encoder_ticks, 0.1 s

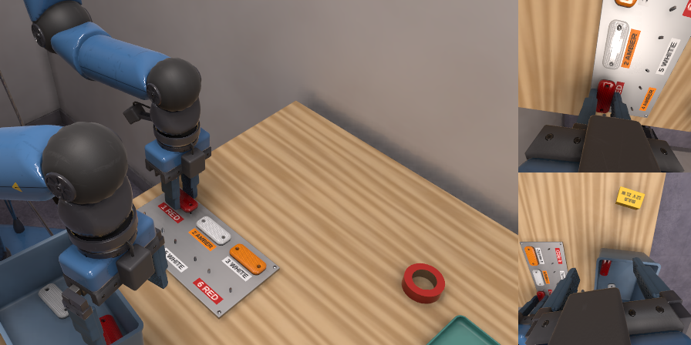R joints -9 33 81 0 -110 9, 624 -132 149, 7 1 -100, 0 -100 -1, 94. L joints -12 10 96 0 -106 2, 485 129 33, 0 0 -100, -18 -98 0, 27. Torso joints 694. Camera 945 -380 743, -38 62 -69, 83 56 5
1948,2427,2968,2048,795,2148,94,1911,2159,3138,2049,847,2066,27,694

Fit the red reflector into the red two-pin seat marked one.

1948,2427,2968,2048,795,2148,94,1912,2159,3130,2049,856,2066,17,694
